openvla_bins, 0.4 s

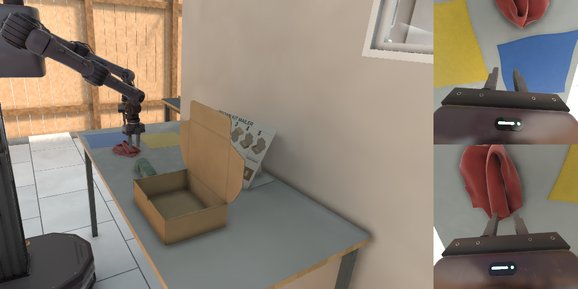R -450 6 1681, -6 94 35, 75 -19 64, 33. L -527 -125 1840, -6 94 34, -96 4 -27, 32. Base. Camera 1461, 6 -94 -34

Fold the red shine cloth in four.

115 132 117 126 153 138 70 128 128 128 128 128 128 75 128 128 128
